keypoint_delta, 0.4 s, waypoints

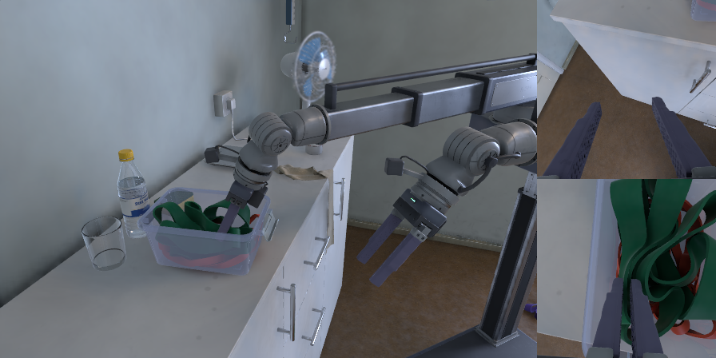R -101 436 668, -42 90 8, 24 3 97, 8. L 163 409 518, -60 79 -15, -8 13 99, 60. Camera 529, -1 43 90, 100 2 0

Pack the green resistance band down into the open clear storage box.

R500509500503501503501501494 L499509500
